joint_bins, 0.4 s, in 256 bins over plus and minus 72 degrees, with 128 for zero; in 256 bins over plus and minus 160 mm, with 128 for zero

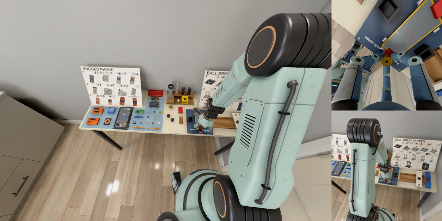R joints 12 28 133 6 12 68, 327 -74 54, 0 0 -100, 7 -100 0, 21, tips 0 -18 146, 16 10 146, -17 9 146. Torso joints 286. Base. Camera 41 202 744, 54 -6 -84, -11 -99 0

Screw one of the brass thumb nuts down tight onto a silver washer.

128 128 128 128 128 214 12 128 128 128 128 128 128 128 128 128 128 128 128 128
